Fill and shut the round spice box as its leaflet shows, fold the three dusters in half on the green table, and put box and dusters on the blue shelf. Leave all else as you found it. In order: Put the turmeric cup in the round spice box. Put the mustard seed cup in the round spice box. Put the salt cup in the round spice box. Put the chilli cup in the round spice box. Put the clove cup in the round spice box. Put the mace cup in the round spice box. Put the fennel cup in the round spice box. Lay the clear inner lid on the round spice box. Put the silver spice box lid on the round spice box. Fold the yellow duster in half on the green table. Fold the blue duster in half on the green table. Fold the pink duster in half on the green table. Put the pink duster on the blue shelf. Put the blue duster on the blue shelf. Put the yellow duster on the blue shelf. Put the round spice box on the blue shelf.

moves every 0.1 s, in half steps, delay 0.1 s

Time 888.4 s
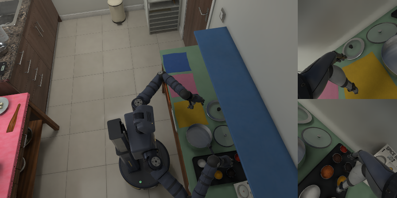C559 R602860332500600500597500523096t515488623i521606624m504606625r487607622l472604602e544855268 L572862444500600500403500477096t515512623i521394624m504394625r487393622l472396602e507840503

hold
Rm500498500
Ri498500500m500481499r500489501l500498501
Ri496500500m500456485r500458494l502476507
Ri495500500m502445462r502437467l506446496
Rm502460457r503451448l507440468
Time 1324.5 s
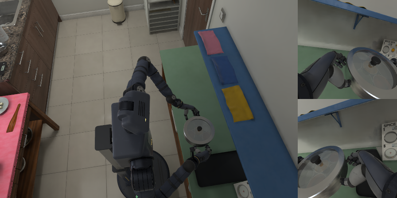C559 R567834352502566575600500497054t514512624i521581625m504581625r487583622l472585609e483822263 L559834402528566430407501464058t502486623i516408625m503418625r488422622l472421610e475766480

R493446507i503483498 L499444448
R491446505 L499444448
R493446504 L499442448
R493448504i503484498 L500442449
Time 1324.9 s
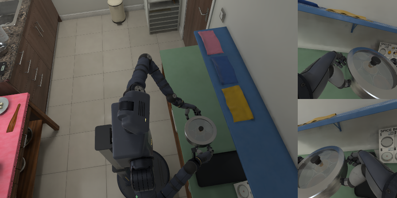C559 R568824348502566575600500497054t514512624i521581625m504581625r487583622l472585609e487821260 L559823398528566430407501464058t502486623i516408625m503418625r488422622l472421610e480758480

R493450504 L498444450
R493448504t510511500 L497444452
R491446505 L497444452
R490448504 L498444453
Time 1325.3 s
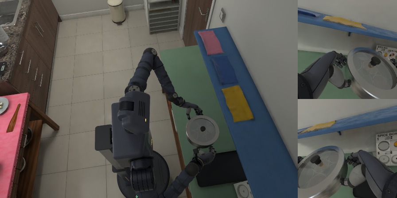C559 R569813343502566575600501497054t514512624i521581625m504581625r487583622l472585609e491819257 L560812393528565429407501464058t502486623i516408625m503417625r488422622l472421610e490743479

R491448502i503485498 L498450456496510498500
R491460508 L496466463t513495501
R491478516 L495484470496508498500
Rt511510499i503485499
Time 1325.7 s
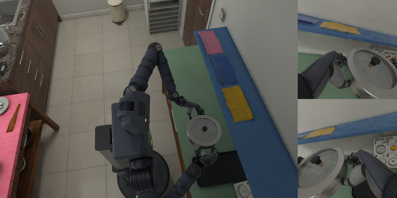C559 R569806340502565576600501497054t514512625i521581625m504581625r487583622l472585609e495818255 L560806390528565429406501465059t503486623i516408625m503417625r488422622l472421610e495734477

R489494523
hold
R490496522 L494496476
R490500525 L496498477
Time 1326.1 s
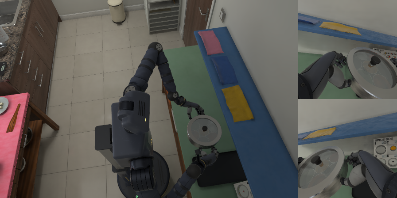C559 R569806340502566575600500497054t514513624i521581626m504581625r487583622l472585609e495818255 L560806391528564429407501464059t503486623i516407625m503417625r488422622l472421610e495734477

R490504528t511509499i503485498 L497500479
R488508532 L497502481499508499500
R488512535 L496508487
R488516538 L496512490
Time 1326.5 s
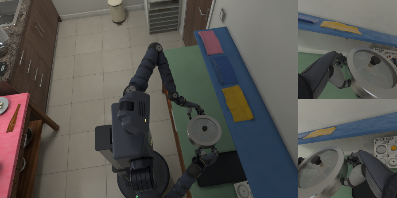C559 R569807342502566575600500497054t514512624i521582625m504581625r487583622l472585609e494818257 L561808392528565429407501464059t503486623i516407625m503417625r488422622l472421610e494735477

R488520540t511508500 L496516490
R489524542t512508500 L496518493
R489528545 L497524497
R489530548i504486499 L499528499
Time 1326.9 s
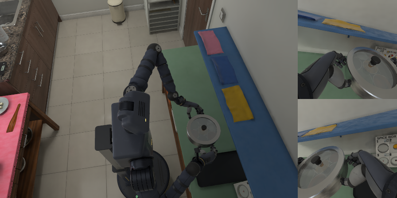C559 R570813345502566575600500497054t514512624i521581625m504581625r487583622l472585609e492820260 L561813395528565429407501464059t503486623i516407625m503417625r488422622l472421610e492739478

R490532549 L497530503
R490534549 L497530505
R489536548 L498534507497508500500
R489536548 L498534507
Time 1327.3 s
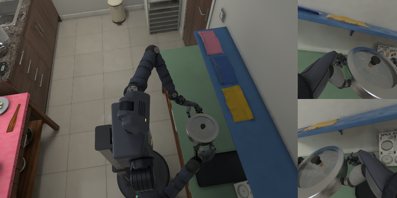C559 R570821351502565576600500497054t515512624i522581626m504581625r487583622l472585609e490822264 L561821401527565429406501465059t504486623i516407625m503417625r488422622l472421610e489744479

R492536548t510508500 L500534508
R492536548i502486498 L500534508
R492534545t509507499 L500534508
R492534545i501487498 L500534508
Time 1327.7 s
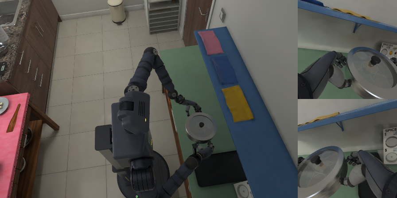C559 R570830357502565576600501497054t516512625i522581625m504581625r487583622l472585609e487824269 L561830408526565429406500466059t504487623i516408625m503417625r488422622l472421610e486749480

R492536545t508508499 L502534509
R492534545i501489499 L502534509
R492534545 L501534510
R492534545t507509500 L501534510
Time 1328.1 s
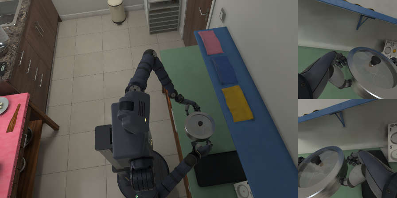C559 R570838363501565576600500498055t516511624i522580625m504581625r487583622l472585609e486825274 L561839414526565428406500466058t505487623i517408625m503418626r488422622l472421610e485754480

R492534545i501489499 L502534511
R492532545i501490499 L502534511
R487526549 L498528515
R482516551t507508500 L492518521
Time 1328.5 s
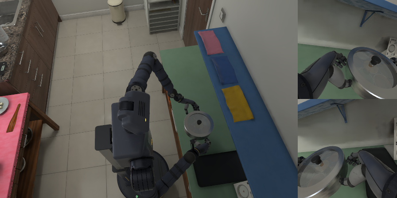C559 R570847369501565576600501498054t516512625i521580625m504581625r487583622l472585609e485826280 L561847420525565428406500467058t505487623i517408625m504419625r488422622l472421610e485758479

R474500552t507508500 L486502526
R470486548i502491500 L480488526
R469480544t506507500 L477482523
R471478539t505505499i503492500 L482480519
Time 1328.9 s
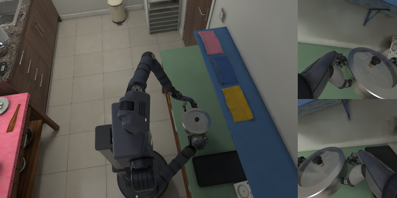C559 R566848377501565576600501498051t516514625i521579625m504581625r487583622l472585609e481827287 L558849429525565428406500467057t506487624i518410625m504420625r488422622l472421610e480756481

R475478535t505504499i503493499 L485480513i503510500
R478480533t505503499 L487482509
R480484531t504502500i502494499 L488484505
R481484530 L492484500
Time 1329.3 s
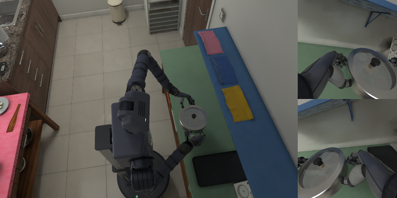C559 R562845382501565576600500498051t516514624i522579625m504581625r487583622l472585609e478827292 L554846434525565428406500467056t507487624i518411625m504420625r488422622l472421610e475754482

R481486527t504502500i502495500 L495484494
R484488527t504501500 L498486489t508495500i503508500
R487490525i502495500
Rt504500500i502495500 Lt509497501
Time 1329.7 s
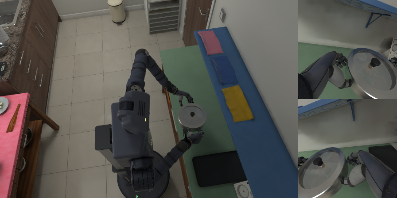C559 R560844385502565576600500497051t515515624i521580625m504581625r487583622l472585609e477826294 L552845437525565428406500466056t506487623i518410625m504420625r488422622l472421610e472753482

R491492516t504499500i503495500 Lt509498501i503508501
Rt505498500i503495500 Lt509499501
Li504507501m500499500
R490492519t505498500i504496500 L504492478t509498501
R490492522t505498500 L504492475t509496501i504508501
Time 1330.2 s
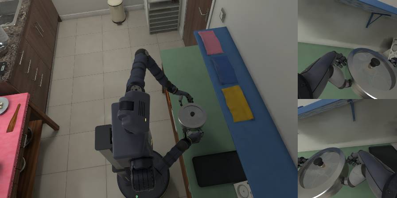C559 R560844385502565576600500497052t515514624i520581625m504581625r487583622l472585609e476826295 L552845437525565428406500466057t506487623i517411625m504420625r488422622l472421610e472753482

R490492525t505497500 L504492472m500501500
R489494526 L505492469t509495500i504510500
Rt505498501
R487492525i505491500 L506490468
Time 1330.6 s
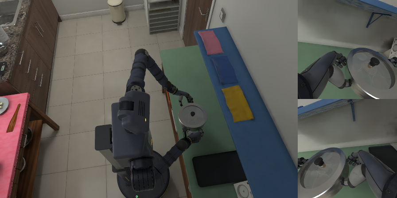C559 R560844386503565576600500496056t514512624i520585625m504581625r487583622l472585609e476826296 L552845436526565429406500465057t506486623i516409625m503419625r488422622l472421610e472753482

R489492526t506499501
Ri505489500 L506490468t509496501i505510501
L505492466t509497501m501501500
R487492528i505488500
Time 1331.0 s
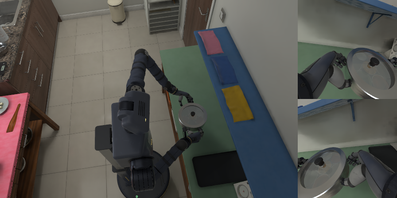C559 R560844386503565576600500496057t514511625i520585625m504581625r487583622l472585609e476826296 L552845436526566429406500465057t505486623i516409624m503419625r488422622l472421610e472753482

Rt507500500i505487500 Li505510501
Ri506486500
hold
Ri506485500
Rt507501500i505484500
R487494528 L508492464
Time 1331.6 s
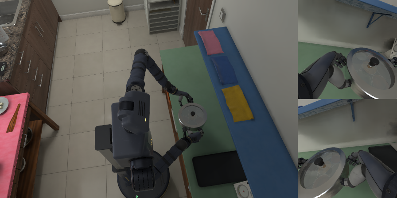C559 R560844386503566575600500496057t514511624i520585625m504581625r487583622l472585609e476826297 L552845436527566429406500465057t505486623i516409624m503419625r488422622l472421610e472753482

R489496526i505483499 L509494462
R489500526 L511498461
R490504525i505482499 L509500459
R490506525t508502501i505481499 L511504458
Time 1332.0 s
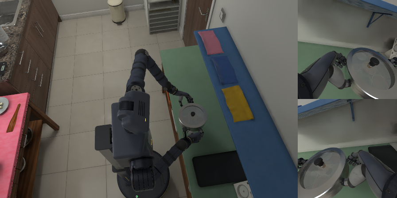C559 R561845386504566575600500495057t514511624i520585625m504581625r487583622l472585609e476826296 L553846436526566429406500465057t505486623i515409624m503419625r488422622l472421610e473754482

R492508524 L512506457
R493512522t508503500i505481498 L514510455
R493514522i505481498 L515512454
R495516521t508504500 L517514453
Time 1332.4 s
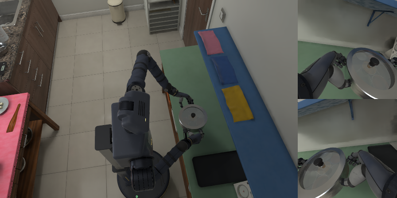C559 R562848385504566575600500495058t514510624i521584625m504581625r487583622l472585609e477826295 L554849435527566429407500464057t504486623i515408624m502419625r488422622l472421610e477756481

R495520521i504481498 L518516451
R496522520t507506500 L518518449
R496520520i504480498 L517520450
R495520521 L517518450
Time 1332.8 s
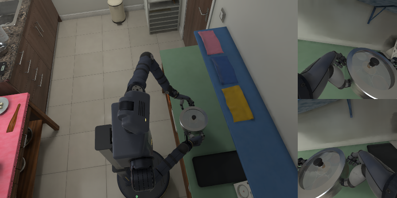C559 R564855382504566575600500495058t514510624i521583625m504581625r487583622l472585609e478827292 L556856432527566429407500464057t504486623i515408624m502419625r488422622l472421610e482760480

R495520521t507507500 L517518450
R495520521 L518518449
R496520522t507508500i504479498 L518520449
R496520522 L518518449
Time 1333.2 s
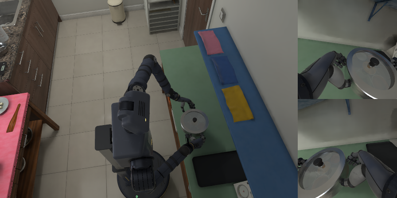C559 R566860380504566575600500495057t514510624i521583625m504581625r487583622l472585609e480827291 L558861430527566430407500464057t504486623i515409624m502419625r488422622l472421610e487765477

R496520522i504479497 L517518447
R496520522t507508500 L517518447
R496518522t507509500i503478497 L517520447t511497501
R496518522 L517520447
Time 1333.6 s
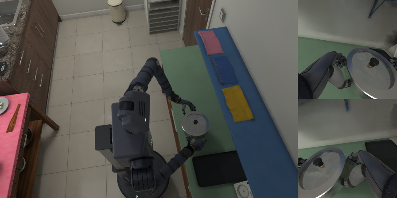C559 R568866378503566575600500495057t514510624i521583625m504581625r487583622l472585609e482827289 L560867428527566430407500464057t504486623i515408624m502418625r488422622l472421610e491769475

R496520522i503478497 L517518447
R496520522t508510500 L519518446
R496518522i503477497 L519518446
R496518525 L517520447
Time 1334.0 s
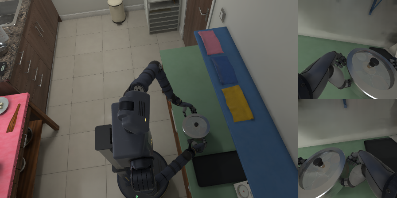C559 R570872375503566575600500495057t514510625i521583625m504581625r487583622l472585609e485826287 L562873425526566430406500465057t504486623i515408624m502418625r488422622l472421610e494774471

R496518525t507510500 L517520447
R496518525t507511499 L517518447
R496514525 L517516447
R494512527i503476497 L516514446
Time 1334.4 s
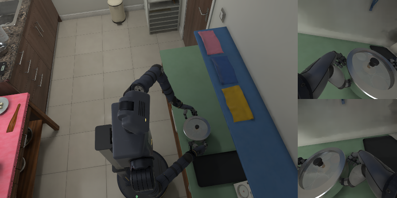C559 R573879373503566575600501495056t514511624i521583625m504581625r487583622l472585609e489826286 L564879423526566430406500465057t504486623i515408624m502418625r488422622l472421610e497779468

R493512528 L513512448
R491508532 L513508451
R488504535 L510508454
R487502536i502475497 L508506455
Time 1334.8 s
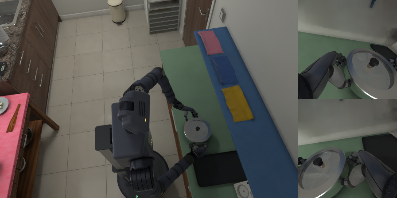C559 R574882372503566575600501495056t514511624i521583625m504581625r487583622l472585609e491826286 L565882422527566430406500465057t504486623i515408624m502418625r488422622l472421610e499783465

R487500536t508511500i502475496 L508504455
R488498538i502474496 L508500455
R488496538 L508498455
R487494539 L508498455
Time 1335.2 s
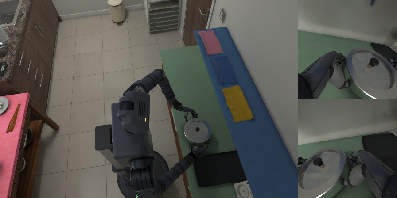C559 R574885372503566575600501495056t514511625i521583625m504581625r487583622l472585609e492826287 L565885422526566430406500465057t504486623i515408624m502418625r488422622l472421610e499784464

R487494539 L508498455
R487494539t508511499 L508498455
R487494539i502474496 L508498455
R487496539i502473495 L508500455t511496501i505511501
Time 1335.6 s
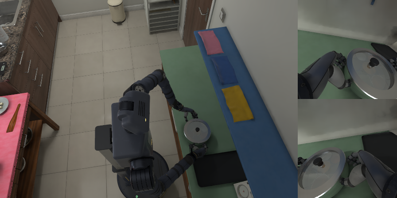C559 R574886372503566575600501496056t514511625i521583625m504581625r487583622l472585609e492825287 L565886422526566430406500465057t504486623i515408624m502418625r488422622l472421610e500785463

R487498539 L507502456
R485498537 L505502455
R485498537 L505502455
Ri503472495 L504504456
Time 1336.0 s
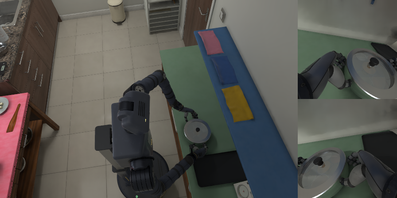C559 R574887371502565576600501496056t515511624i521583625m504581625r487583622l472585609e493825287 L566886422526566430406500465058t505487623i515408624m502418625r488422622l472421610e500785462

R485496540
R485496540t507512499
Ri502472495 L505502458i505512501
R487494539
